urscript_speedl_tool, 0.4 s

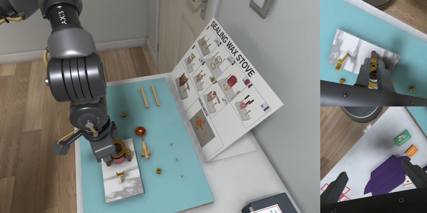R -49 301 -144, 0 100 0, 28 0 96, 110. L -129 550 270, 0 100 0, -45 0 89, 15. Base. Camera 663, 3 78 63, 100 -4 0

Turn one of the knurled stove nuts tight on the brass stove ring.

speedl(in_tool([0.000, 0.000, 0.000, 0.00, 0.00, 0.00]), a=5) # right
rq_move(0) # right
speedl(in_tool([0.000, 0.000, 0.000, 0.00, 0.00, -0.25]), a=5) # left
rq_move(186) # left
set_base([0.000, 0.000, 0.000])
